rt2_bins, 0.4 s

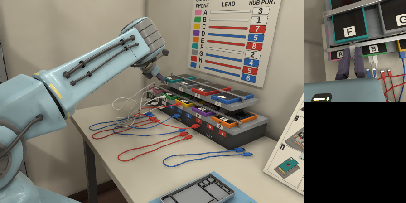R 833 -21 971, 60 -43 -67, -58 -81 0, 11. Base. Camera -95 -330 1213, 88 33 -34, 37 -93 3

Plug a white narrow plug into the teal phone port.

0 132 124 127 128 128 128 232 128 128 128
